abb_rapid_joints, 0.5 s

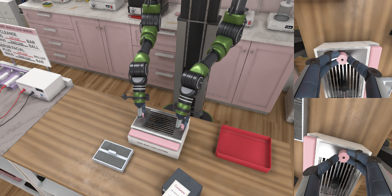R joints -13 5 78 8 -43 168, 542 -107 109, 0 0 -100, -93 -36 0, 17, tips 0 -18 144, 12 17 145, -12 16 145. L joints -16 4 79 -8 -43 -168, 540 104 110, 0 0 -100, 99 -12 0, 17, tips 0 18 145, 12 -17 146, -12 -17 146. Torso joints 842. Base. Camera 1162 241 887, -65 -32 -69, -40 91 -5
T_ROB_R: MoveAbsJ [-12.8,4.6,78.4,7.7,-43.5,167.7], vmax, fine, tool0;
T_ROB_R: g_MoveTo 17.4;
T_ROB_R: Set_thumb [0.0,-17.8,143.6];
T_ROB_R: Set_index [11.5,17.1,145.0];
T_ROB_R: Set_middle [-11.5,16.2,144.9];
T_ROB_L: MoveAbsJ [-15.6,4.2,79.0,-8.0,-43.4,-167.7], vmax, fine, tool0;
T_ROB_L: g_MoveTo 17.3;
T_ROB_L: Set_thumb [0.0,17.5,144.9];
T_ROB_L: Set_index [11.5,-16.7,146.1];
T_ROB_L: Set_middle [-11.5,-17.1,146.2];
Set_torso [841.9];
Set_base [0.0,0.0,0.0];

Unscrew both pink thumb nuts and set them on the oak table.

T_ROB_R: MoveAbsJ [-6.3,9.4,72.7,37.8,-64.8,109.0], vmax, fine, tool0;
T_ROB_R: g_MoveTo 2.3;
T_ROB_R: Set_thumb [0.0,7.4,131.0];
T_ROB_R: Set_index [11.5,-1.4,137.3];
T_ROB_R: Set_middle [-11.5,-1.8,137.2];
T_ROB_L: MoveAbsJ [-22.0,9.0,73.0,-38.1,-64.7,-108.9], vmax, fine, tool0;
T_ROB_L: g_MoveTo 2.3;
T_ROB_L: Set_thumb [0.0,-11.5,129.9];
T_ROB_L: Set_index [11.5,3.5,137.7];
T_ROB_L: Set_middle [-11.5,3.4,137.7];
Set_base [-0.1,-0.1,0.0];
